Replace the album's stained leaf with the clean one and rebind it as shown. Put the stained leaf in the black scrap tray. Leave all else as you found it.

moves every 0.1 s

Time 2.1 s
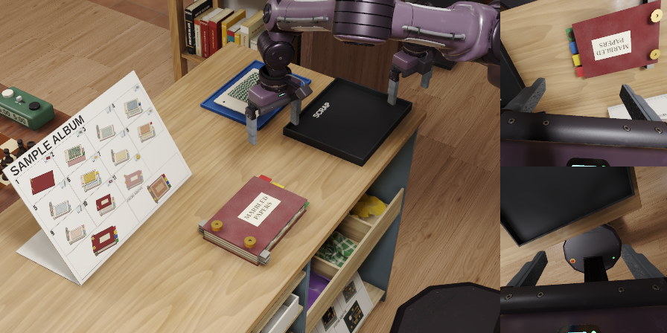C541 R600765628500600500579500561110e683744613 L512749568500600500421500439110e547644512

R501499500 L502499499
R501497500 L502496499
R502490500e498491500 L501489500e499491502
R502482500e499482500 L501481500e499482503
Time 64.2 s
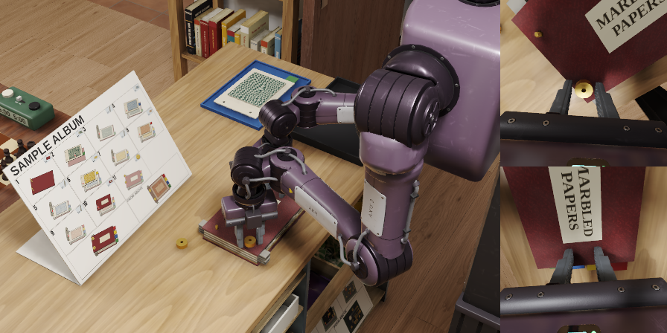C541 R514790563500600500417500556030e600726559 L499789521501600500599499514033e555728458

L501499500501554500500
L500499500500554500500
L501500500500554500500
L501500500501554500500
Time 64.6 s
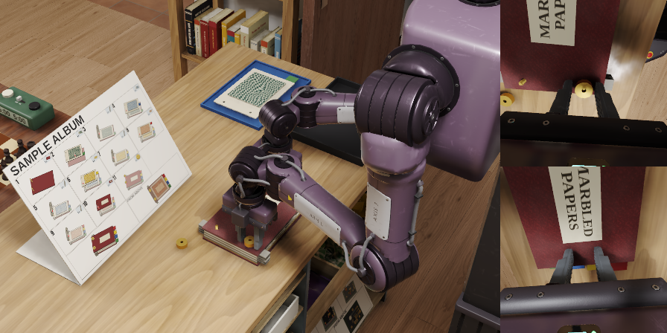C541 R514790563500600500417500556030e600726559 L499789521500600499583499445033e557728454

L501500500501554500500
L501499500500555500500
L500499500500555500500
L500500499500554500500
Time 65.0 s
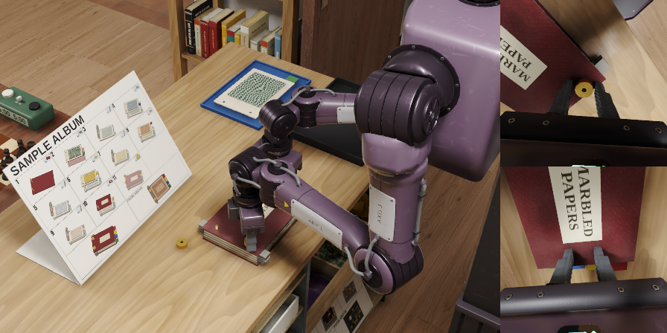C541 R514790563500600500417500556030e600726559 L499789521500600500504500400033e558728453

L501500500501554500500
L501499500500554500500
L501499500500554500500
L501500500500554500500
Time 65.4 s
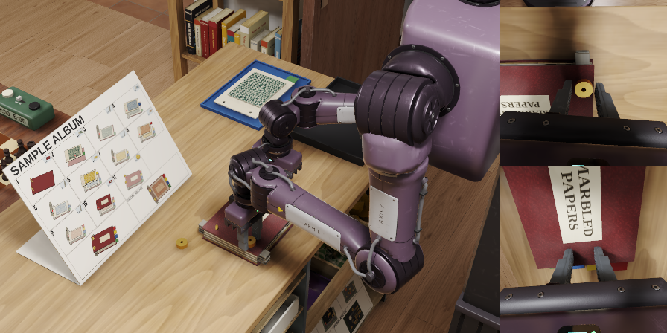C541 R514790563500600500417500556030e600726559 L499789521500600500429500430033e559728454

L501500500500554500500
L501499500500555500500
L501499500500554500500
L501500500500554500500
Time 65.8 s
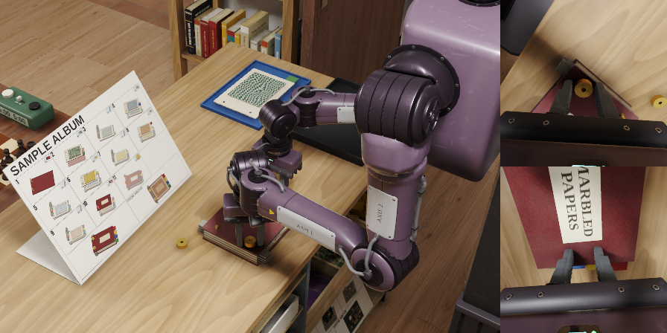C541 R514790563500600500417500556030e600726559 L499789521500600500400500505033e557728455

L501500500500554500500e489501511
L500499500500554500500
L501499500500555500500
L501500500500555500500
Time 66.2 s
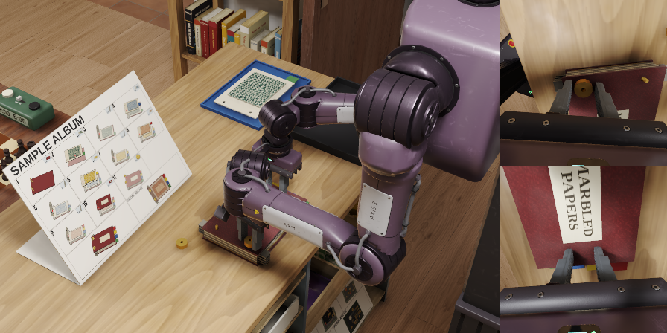C541 R514790563500600500417500556030e600727559 L499789521500600501437499578033e553728459

L501500500499554500500e495499505
L501500499499554500500e501500503
L502499500500554500500e500500503
L501499500500554500500e498499502
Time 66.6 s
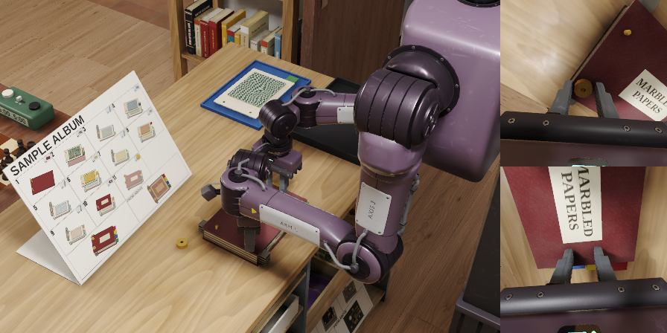C541 R514790563500600500417500556030e600727559 L499789521500600500505500600033e551728460

L500499500500555500500e499499501
L500499500500555500500e500499500
L501499499500551500500e500500500
L501500499500532500500
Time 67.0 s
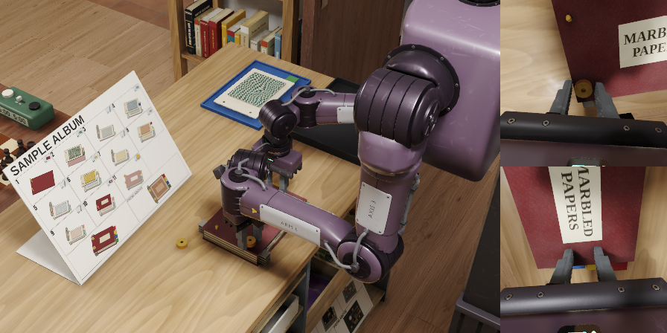C541 R514790563500600500417500556030e600726559 L499789521500600500579500561033e552728460

L501500500
hold
hold
L501499500500500500467
hold
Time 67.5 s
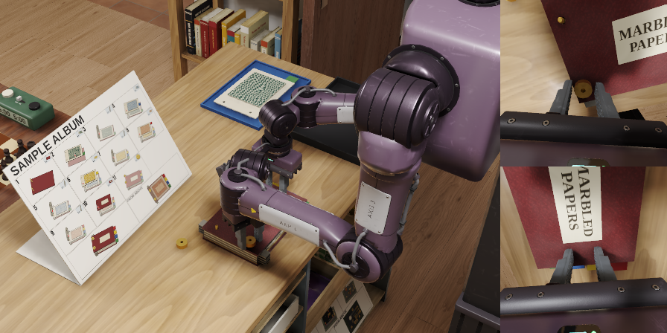C541 R514790563500600500417500556030e600726559 L499789521500600500582500558033e551728460

hold
hold
hold
hold
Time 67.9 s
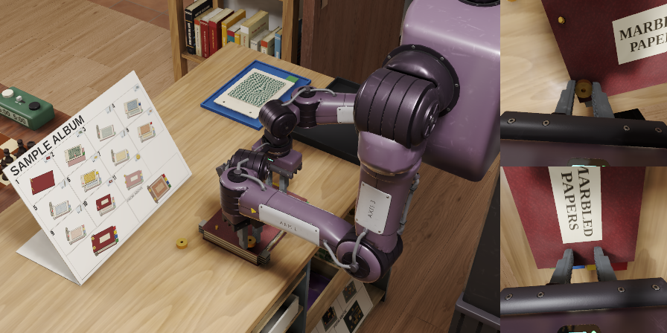C541 R514790563500600500417500556030e600726559 L499789521500600500582500558023e551728460

L501500500500496500500
L501500500500477500500
L501499500500456500500
L501499500500447500500
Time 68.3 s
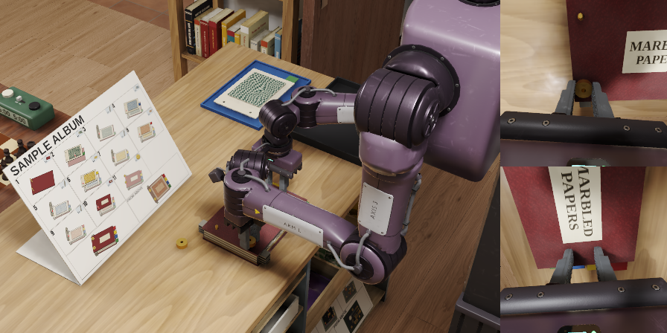C541 R514790563500600500417500556030e600726559 L499789521500600500557500582023e553728459

L501500500500446500500
L501500500500445500500
L501499500500445500500
L501499500500446500500
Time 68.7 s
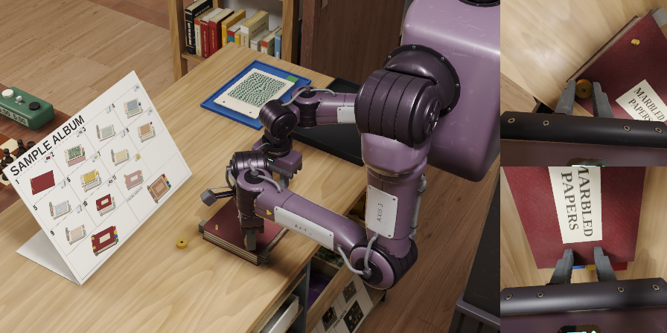C541 R514790563500600500417500556030e600726559 L499789521500600500477500597023e557728456

L501499500500446500500
L501499500500445500500
L501500500500445500500
L501499500500446500500
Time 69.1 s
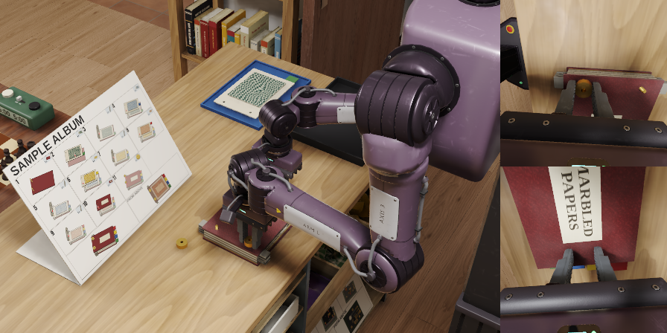C541 R514790563500600500417500556030e600726559 L499789521500600500418500557023e559728454

L501499500500446500500
L501499501500446500500
L501499501500446500500
L501499501500445500500
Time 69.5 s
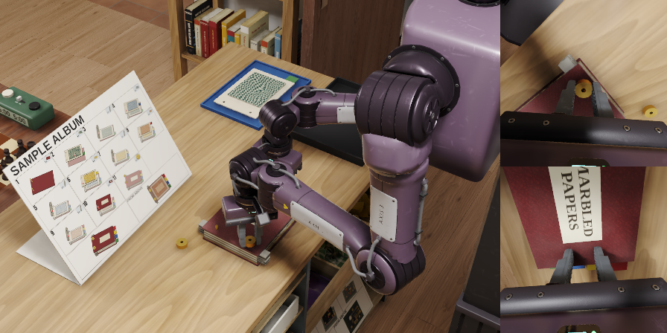C541 R514790563500600500417500556030e600726559 L499789521500600500402500478023e559728453

L501500500500445500500
L501500500500446500500
L501499500500446500500
L501499500500446500500
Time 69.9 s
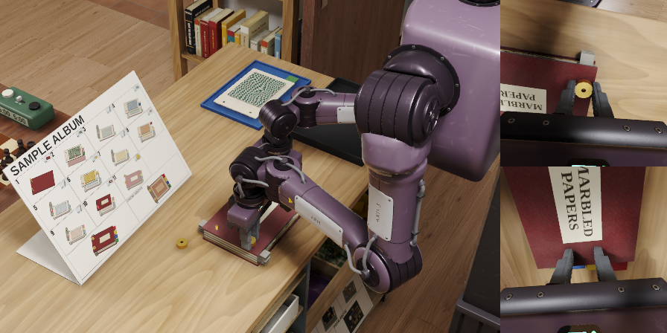C541 R514790563500600500417500556030e600726559 L499789521500600500460500408023e558728454

L501499500500446500500e492501511
L501500500500445500500
L501500500500445500500
L500500500500446500500
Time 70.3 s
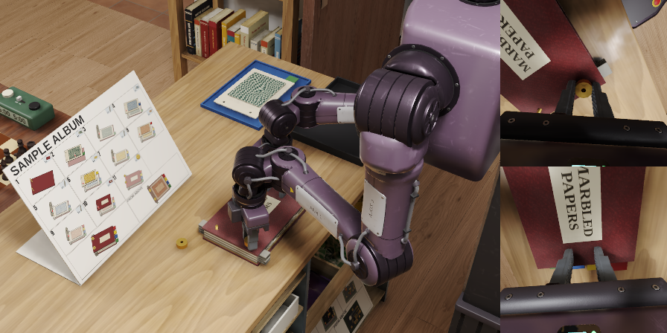C541 R514790563500600500417500556030e600726559 L499789521500600500542500409023e555728458

L500500500500446500500
L501500500500445500500e496500510
L501500500500446500500e499500505
L501499500500446500500e500501503
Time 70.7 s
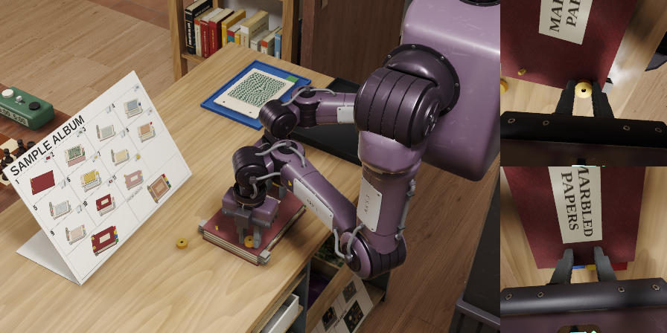C541 R514790563500600500417500556030e600726559 L499789521500600500595500469023e553728461

L501499500501445500500e500501503
L501499500501445500500e500501502
L501499500500446500500e501500501
L501499500500446500500e502499501
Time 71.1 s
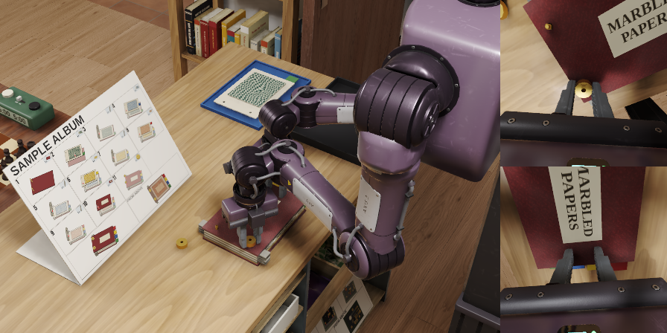C541 R514790563500600500417500556030e600726559 L499789521500600500587500549023e553728461

L501499500500449500510e500500502
L501500500500468500500
hold
hold
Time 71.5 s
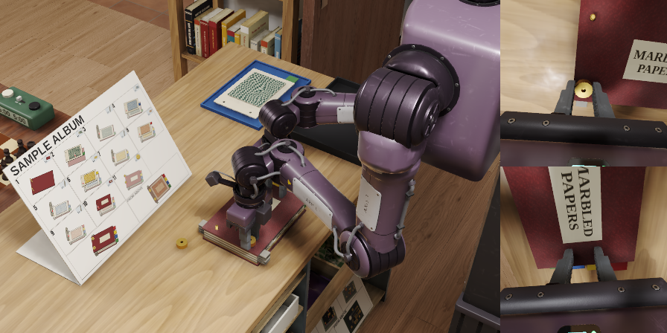C541 R514790563500600500417500556030e600726559 L499789521500600500553500585032e553728462

hold
hold
L500499500500504500500
L500499500500523500500
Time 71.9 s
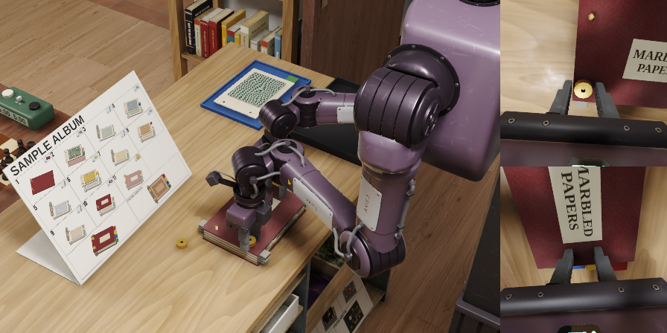C541 R514790563500600500417500556030e600726559 L499789521500600500555500583033e553728462

L501499500500543500500
L501499499500553500500
L501499499501555500500
L500499500501555500500
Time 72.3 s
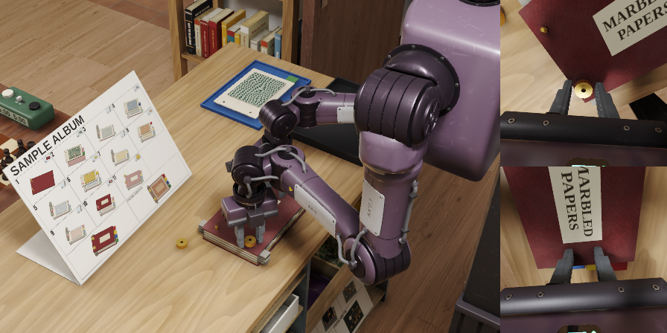C541 R514790563500600500417500556030e600726559 L499789521500600499594500534033e555728457

L501500500500554500500
L501500500500554500500
L501500500501554500500
L500499500501554500500
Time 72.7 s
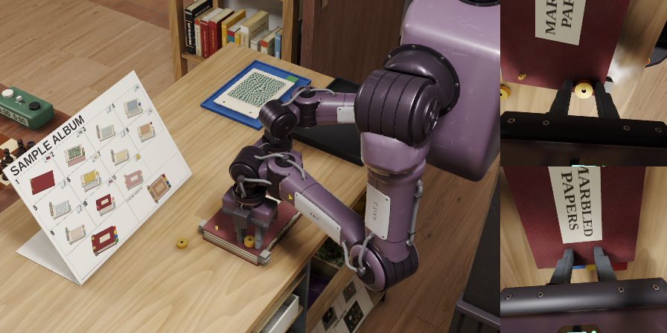C541 R514790563500600500417500556030e600726559 L499789521500600500583500444033e557728454

L501499500500554500500
L501500499500554500500
L501499499500554500500
L501499500500554500500
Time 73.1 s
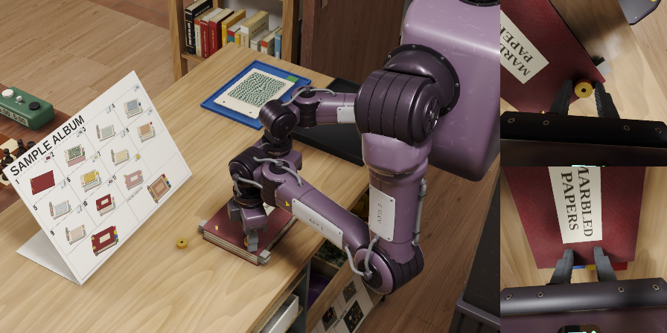C541 R514790563500600500417500556030e600726559 L499789521500600500515500401033e559728453

L501500500500554500500
L501500500500554500500
L501499500500555500500
L501499500500554500500
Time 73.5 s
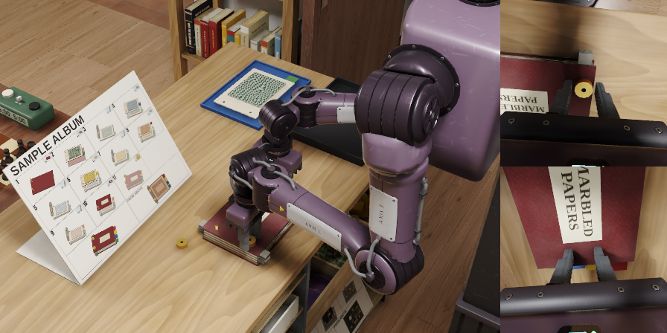C541 R514790563500600500417500556030e600726559 L499789521500600500436500423033e559728453

L501500500500554500500
L500500500500554500500
L500499500500554500500
L501499500500554499500e492502512
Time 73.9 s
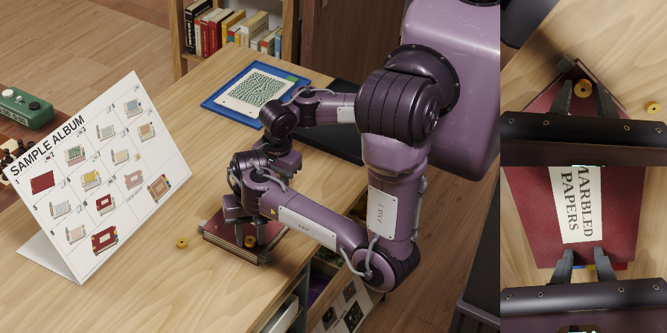C541 R514790563500600500417500556030e600726559 L499789521499600500400499495033e557728455

L502500500500555499500
L501499500500555500500
L501499500500554500500
L500500500500554500500
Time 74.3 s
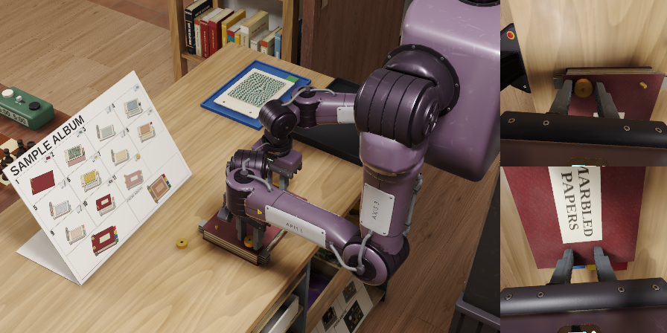C541 R514790563500600500417500556030e600726559 L499789521500600500429500571033e553728459

L501500500500554500500e493500504
L501500499500554500500e499500501
L501499500500554500500e499500502
L501499500500554500500e498500502
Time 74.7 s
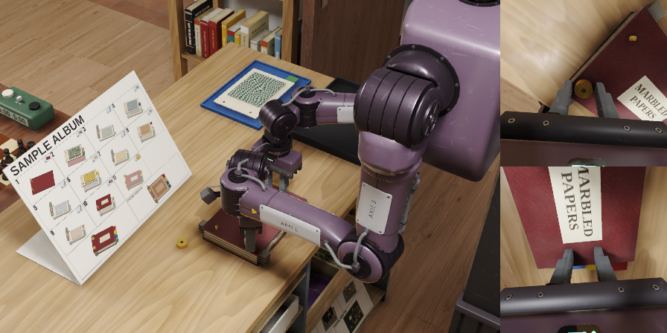C541 R514790563500600500417500556030e600726559 L499789521500600500505500600033e552728460

L501499500500555500500e499501501
L501499500500555500500e500501500
L501499500500551500500e499500500
L501500500500531500500
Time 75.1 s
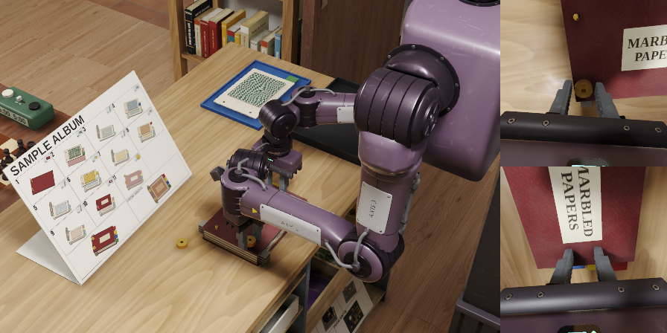C541 R514790563500600500417500556030e600726559 L499789521500600500576500565033e552728460

L501500500500511500500
hold
hold
L500499500501500500467
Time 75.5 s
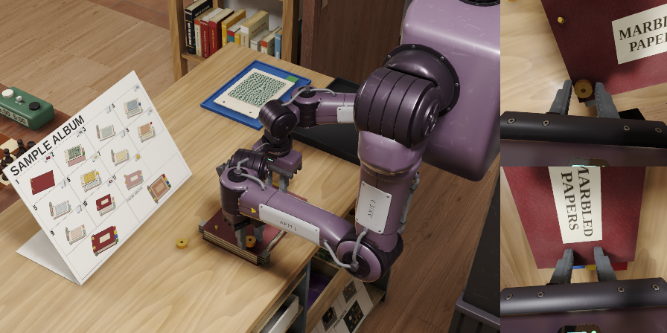C541 R514790563500600500417500556030e600726559 L499789521500600500582500558033e551728460

hold
hold
hold
hold
